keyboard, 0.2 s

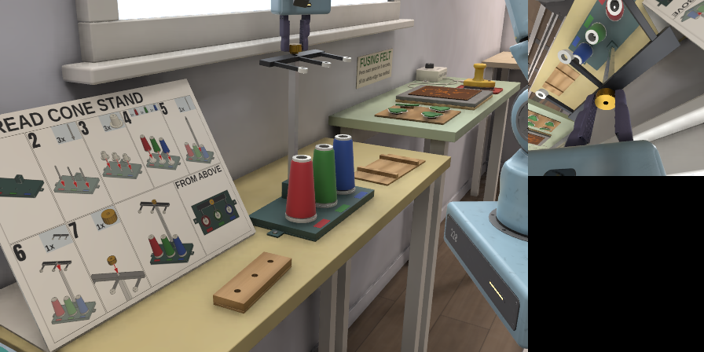R 43 101 1043, -1 100 0, -92 0 -40, 27. Camera 420, 0 32 95, 100 1 0

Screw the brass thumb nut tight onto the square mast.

> a1 w6 e23 x27
